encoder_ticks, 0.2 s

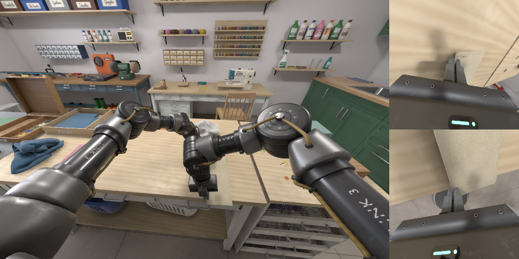R joints 101 -18 -119 88 -68 13 5, 441 40 884, 2 -17 -98, 15 -97 17, 2. L joints 95 11 -128 61 -29 31 -14, 676 79 882, 7 -46 -88, 13 -87 47, 2. Torso joints 737. Base. Camera 136 20 1451, 80 19 -57, 23 -97 0
3203,1848,696,3049,1272,2200,2109,2,3123,2176,589,2744,1718,2401,1888,2,737,0,0,2048

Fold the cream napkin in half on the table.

3203,1847,697,3052,1271,2199,2113,0,3124,2180,591,2753,1719,2395,1888,0,737,0,0,2048
